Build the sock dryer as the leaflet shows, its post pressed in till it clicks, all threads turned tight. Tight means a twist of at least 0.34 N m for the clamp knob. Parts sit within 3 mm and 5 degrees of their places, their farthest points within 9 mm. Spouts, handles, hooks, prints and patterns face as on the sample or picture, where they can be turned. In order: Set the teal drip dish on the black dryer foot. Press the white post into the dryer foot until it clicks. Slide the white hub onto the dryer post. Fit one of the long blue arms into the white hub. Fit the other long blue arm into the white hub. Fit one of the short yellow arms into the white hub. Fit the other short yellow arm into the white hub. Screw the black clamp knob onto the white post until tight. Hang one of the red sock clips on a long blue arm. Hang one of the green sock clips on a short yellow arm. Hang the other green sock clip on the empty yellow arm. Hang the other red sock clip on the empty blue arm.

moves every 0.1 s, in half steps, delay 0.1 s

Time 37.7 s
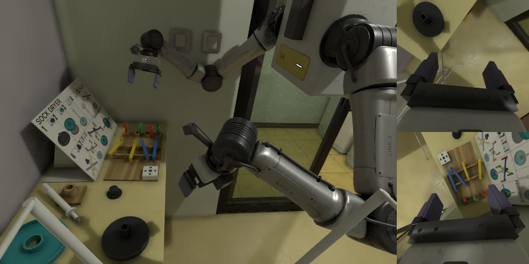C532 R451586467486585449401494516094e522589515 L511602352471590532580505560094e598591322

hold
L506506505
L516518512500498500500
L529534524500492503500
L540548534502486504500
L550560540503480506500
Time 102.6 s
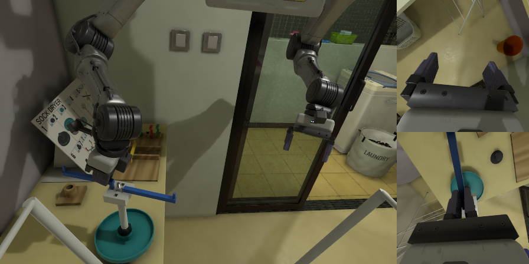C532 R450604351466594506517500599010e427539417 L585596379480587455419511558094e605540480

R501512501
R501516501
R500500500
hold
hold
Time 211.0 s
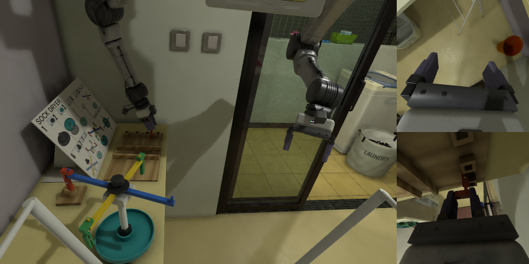C532 R456643480534594500500500600027e418521478 L585596379480587455419511558094e605540480

R500480500
R500460500
R498440493500502500500
R503430479500506500500
R512432451502514504500
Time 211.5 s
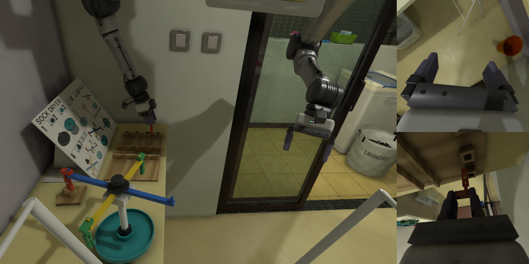C532 R456633479533594500501500600027e415514480 L585596379480587455419511558094e605540480

R519442426503524506500
R524456408503532506500e498482511
R527466403502538507500e509500517
R533474405502538507500e516514515
R531478404500538506500e520524513
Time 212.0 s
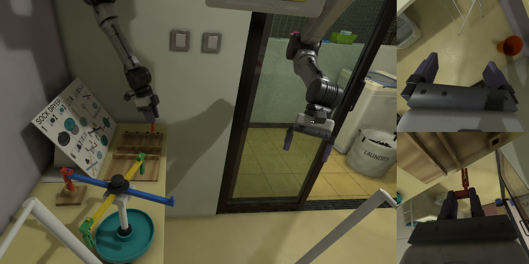C532 R462620457527596494527498596027e412506483 L585596379480587455419511558094e605540480

R534478404502538504500e527536512
R535480405500538506500
R538480405499538504500
R540480406499538504500
R541480408500538503500
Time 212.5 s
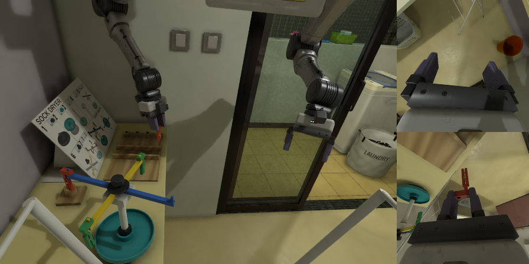C532 R472615432519597487559499581027e420517486 L585596379480587455419511558094e605540480

R544480407500538503500
R544480407497538503500
R546478409497538503500
R544478410496538502500
R544480407496538502500
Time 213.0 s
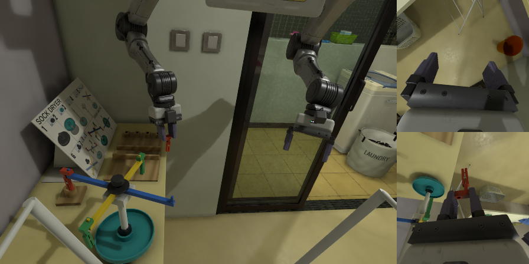C532 R484609407511597480584502555027e438536485 L585596379480587455419511558094e605540480

R544480407497536500500
R543480406496536499500
R537480406494538500500
R535480405494538500500
R531480404494538497500
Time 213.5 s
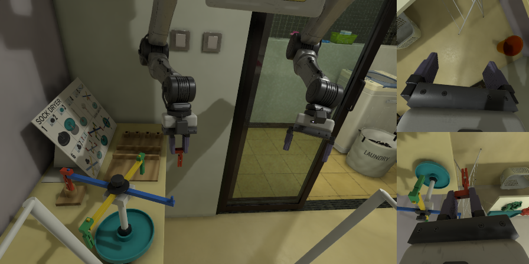C532 R495603382503596474597503522027e462555472 L585596379480587455419511558094e605540480

R525480401494538497500
R514482399493538499500
R504484398493536499500
R493486401494532497500
R485490407494528497500
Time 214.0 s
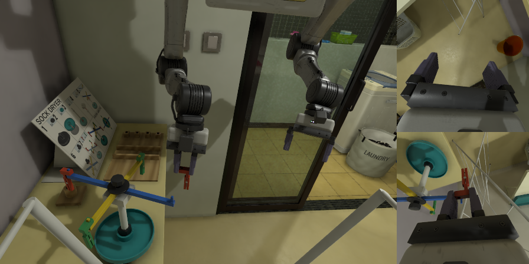C532 R500599355495595469599502487027e482563451 L585596379480587455419511558094e605540480

R481496423496520499500
R480502441496510499500
R484508464
R491514483500500500500
R498510496
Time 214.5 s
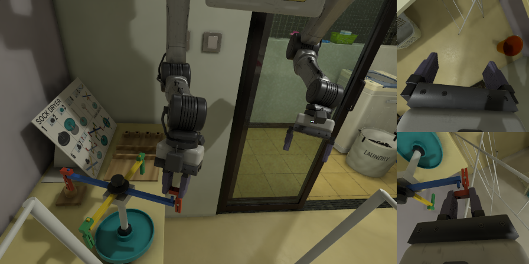C532 R496599339492594467597500475027e486564435 L585596379480587455419511558094e605540480

R500504500
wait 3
R500502500
R500506500
R500510500
R501510501
